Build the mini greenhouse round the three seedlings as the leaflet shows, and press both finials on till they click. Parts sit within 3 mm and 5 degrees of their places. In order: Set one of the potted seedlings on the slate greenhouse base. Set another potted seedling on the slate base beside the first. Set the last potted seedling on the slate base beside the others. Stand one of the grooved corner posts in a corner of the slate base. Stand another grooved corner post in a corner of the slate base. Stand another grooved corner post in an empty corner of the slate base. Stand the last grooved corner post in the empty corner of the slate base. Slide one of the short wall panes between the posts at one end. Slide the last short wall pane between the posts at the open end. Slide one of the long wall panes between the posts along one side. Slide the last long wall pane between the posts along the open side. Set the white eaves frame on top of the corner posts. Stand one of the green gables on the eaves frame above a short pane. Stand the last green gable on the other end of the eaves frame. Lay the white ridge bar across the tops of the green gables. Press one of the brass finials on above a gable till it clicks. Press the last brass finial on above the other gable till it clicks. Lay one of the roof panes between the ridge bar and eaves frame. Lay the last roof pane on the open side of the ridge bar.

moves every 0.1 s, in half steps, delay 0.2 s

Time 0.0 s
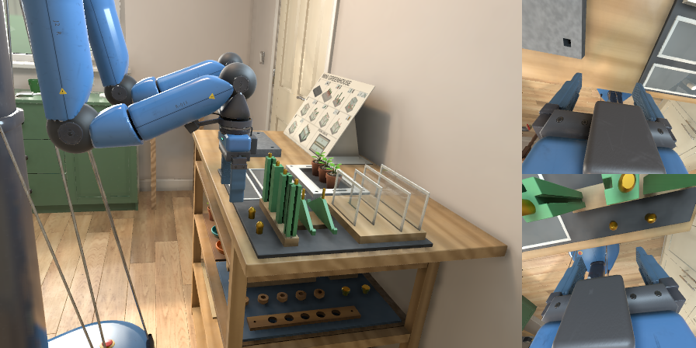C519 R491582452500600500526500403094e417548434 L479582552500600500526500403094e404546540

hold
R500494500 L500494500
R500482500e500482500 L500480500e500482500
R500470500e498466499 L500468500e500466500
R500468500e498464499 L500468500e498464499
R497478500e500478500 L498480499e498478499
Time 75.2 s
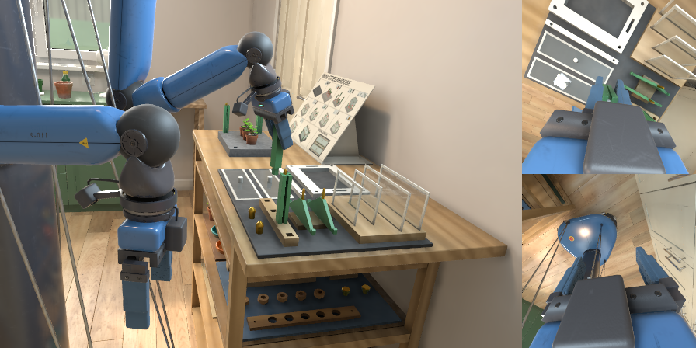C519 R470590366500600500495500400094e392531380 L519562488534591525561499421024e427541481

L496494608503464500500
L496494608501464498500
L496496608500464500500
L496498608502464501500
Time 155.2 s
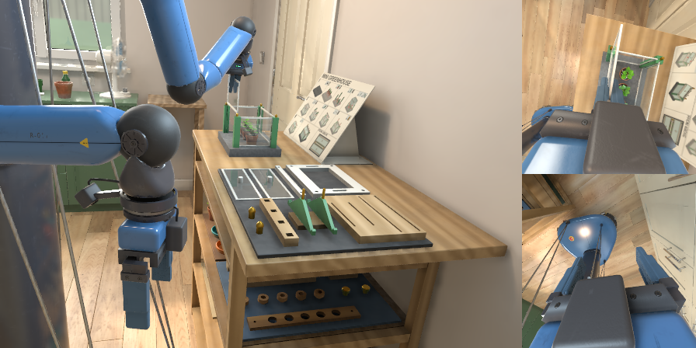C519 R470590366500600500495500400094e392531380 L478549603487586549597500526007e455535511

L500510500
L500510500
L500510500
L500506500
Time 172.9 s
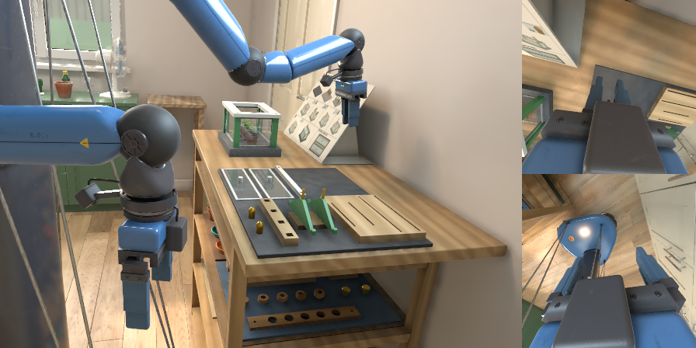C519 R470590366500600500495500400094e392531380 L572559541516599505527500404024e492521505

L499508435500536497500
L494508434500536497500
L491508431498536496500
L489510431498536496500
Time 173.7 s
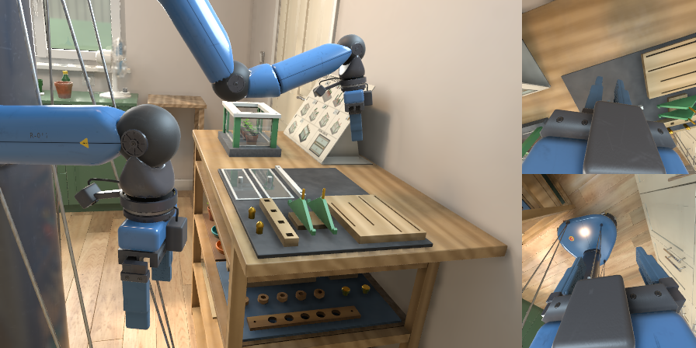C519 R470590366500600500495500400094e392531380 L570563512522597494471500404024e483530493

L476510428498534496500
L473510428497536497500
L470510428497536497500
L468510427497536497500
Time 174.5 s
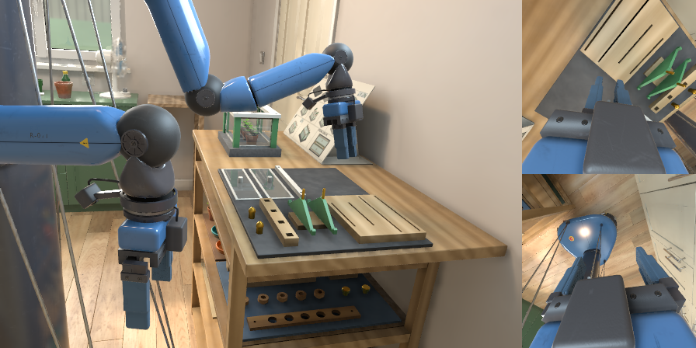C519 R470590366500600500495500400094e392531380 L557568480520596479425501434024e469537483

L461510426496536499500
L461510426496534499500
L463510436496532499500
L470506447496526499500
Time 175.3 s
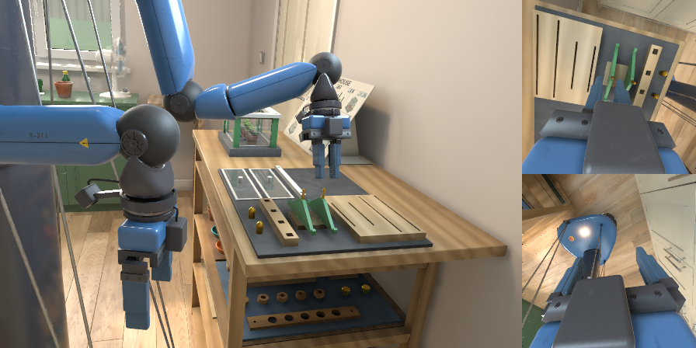C519 R470590366500600500495500400094e392531380 L541571453509594468404500473024e460540478

hold
hold
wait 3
L498510499499502502500
L498520496
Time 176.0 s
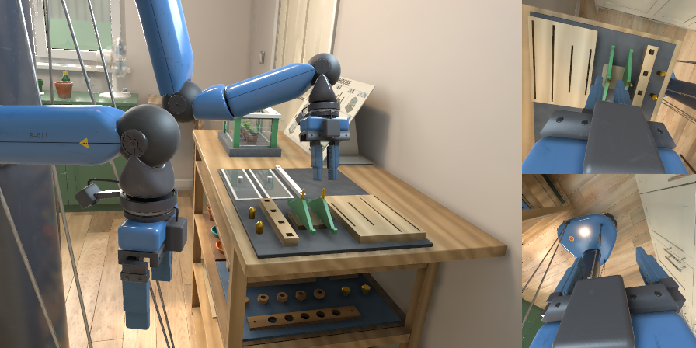C519 R470590366500600500495500400094e392531380 L541572452509594467403501474024e459540478

L500532494
L502542491502500501500
L502546491
L504544493
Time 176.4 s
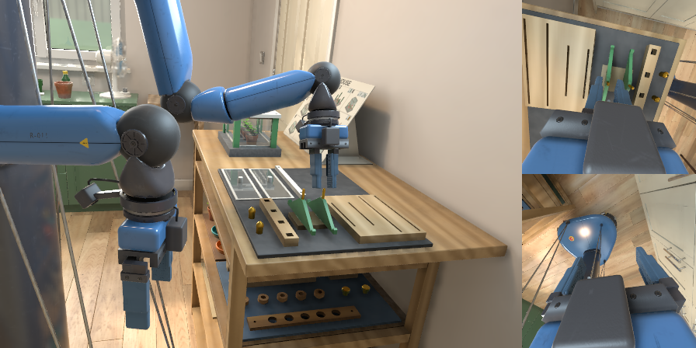C519 R470590366500600500495500400094e392531380 L541579451508594467403499475024e459540478

L501536496
L501524496
L500512497
hold
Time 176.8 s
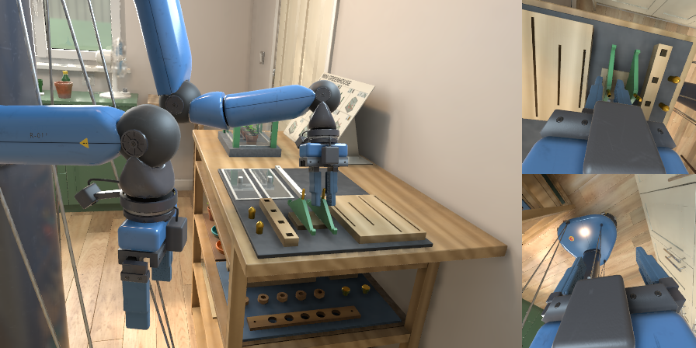C519 R470590366500600500495500400094e392531380 L541587450508594467403499475024e458540478

hold
L502498501500500500476
hold
L500500500
hold
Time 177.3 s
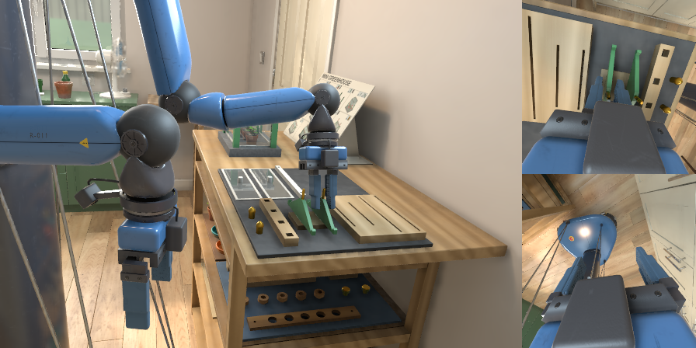C519 R470590366500600500495500400094e392531380 L542587450508594467403499475024e458540478

hold
hold
hold
hold
L500486500
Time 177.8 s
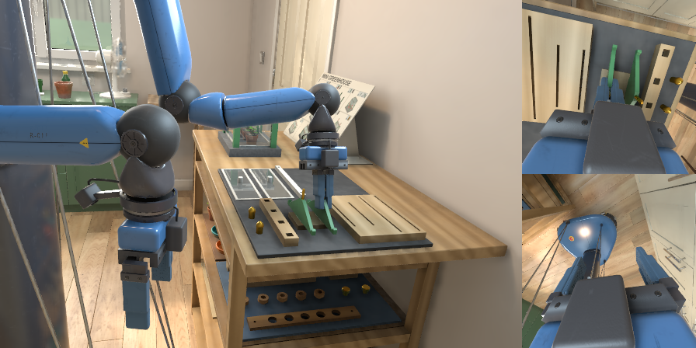C519 R470590366500600500495500400094e392531380 L542587450508594467403499475007e458540478

L500472500
L502456504500498500500
L504446511
L506450529500494500500
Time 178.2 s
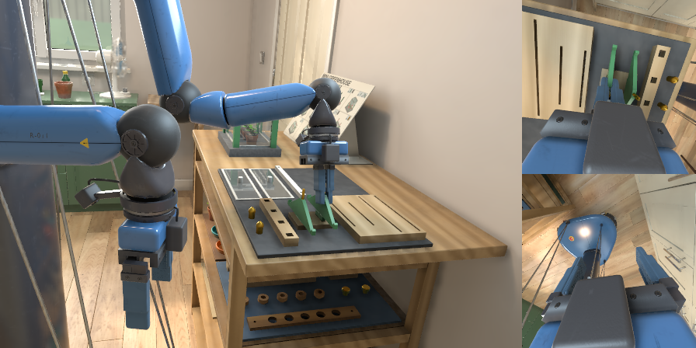C519 R470590366500600500495500400094e392531380 L542582450508594467403499474007e459540478

L512464550500488500500
L518474574500484500500
L521478591500482500500
L522480599500478500500
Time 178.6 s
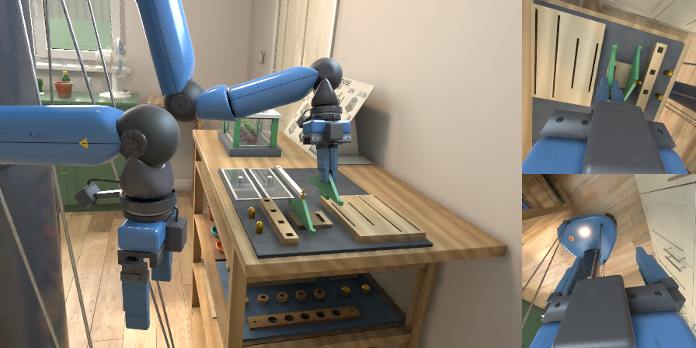C519 R470590366500600500495500400094e392531380 L544573461511594468406499467007e461539480

L521480601500478500500
L518480601500478500500
L518478601501478498500
L516478602503478500500
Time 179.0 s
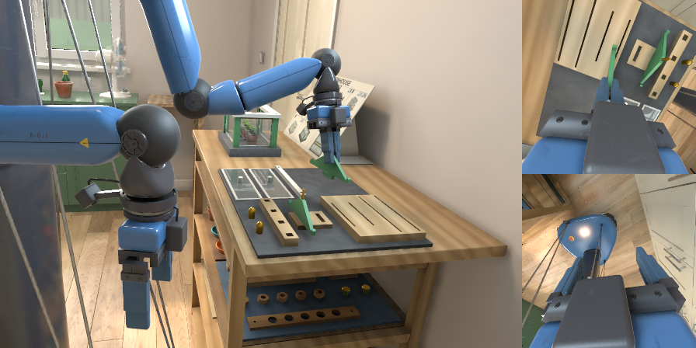C519 R470590366500600500495500400094e392531380 L550568483516594469412499452007e466538486

L514478603502476501500
L511480603500476500500
L509480601500476500500
L507480602502476501500
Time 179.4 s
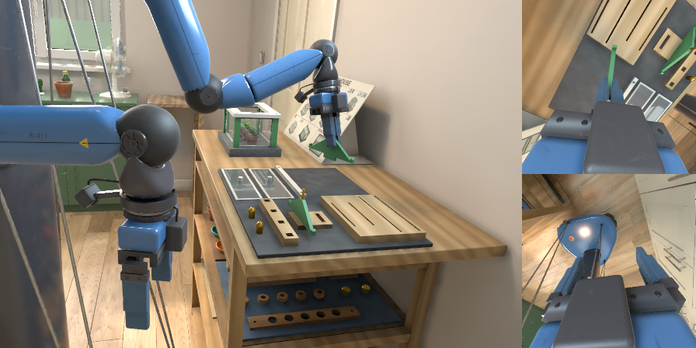C519 R470590366500600500495500400094e392531380 L553564505521594473422499437007e471535493

L504478605503476500500
L498478605501476498500
L494480601500476500500
L488480601500476500500
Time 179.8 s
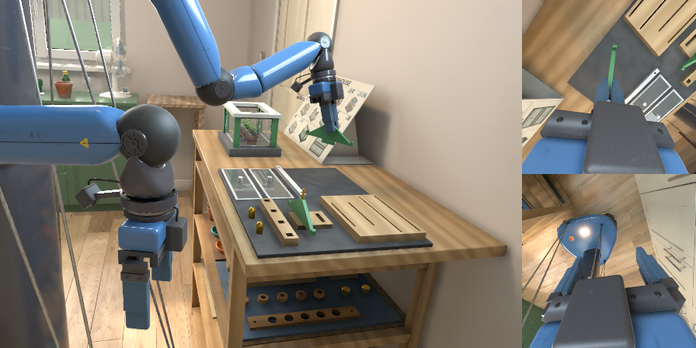C519 R470590366500600500495500400094e392531380 L555559528526594477435500424007e475532502

L482478602501474498500
L474480599503474500500
L465482597502476501500
L456480595500476500500
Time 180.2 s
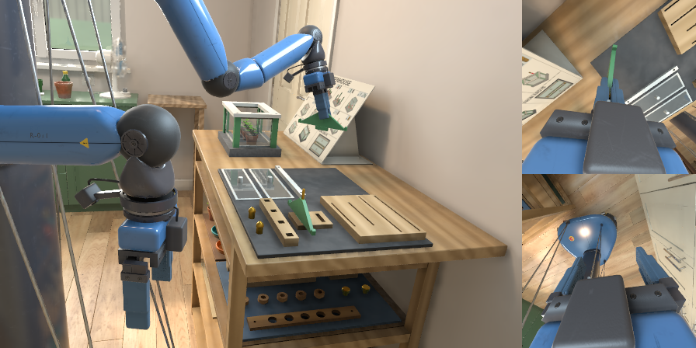C519 R470590366500600500495500400094e392531380 L551555551530594483451500413007e477528512

L451482592500474500500
L446484588500474500500
L443484586500476500500
L440484583502476501500
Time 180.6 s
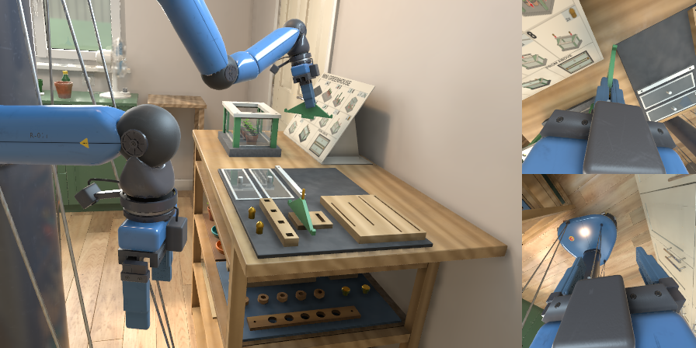C519 R470590366500600500495500400094e392531380 L541551572533594488469499405007e474524521

L436484582502476501500
L433484579500476500500
L431486578500478500500
L430486577502478501500
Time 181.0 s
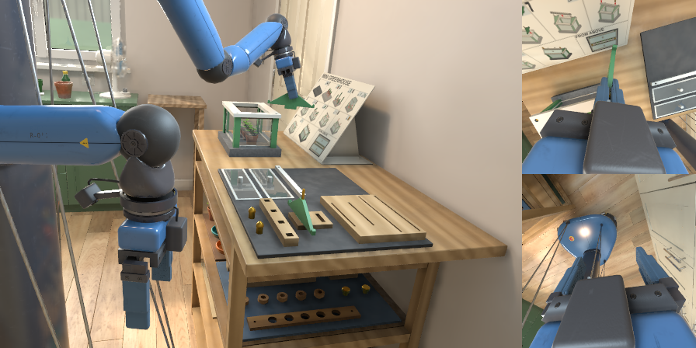C519 R470590366500600500495500400094e392531380 L528548590534594495487499401007e469521530

L428486575502476501500
L427486574501476498500
L425486573501478498500
L425486573502478501500
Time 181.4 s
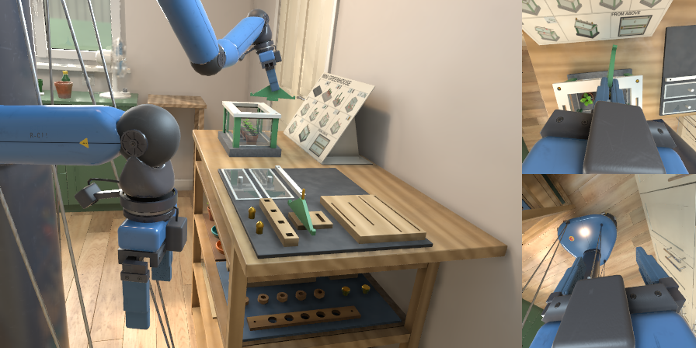C519 R470590366500600500495500400094e392531380 L512545608535594501504499400007e463517538

L426488568500478503500
L434492559500482500500
L445498547500484500500
L462516534502488501500
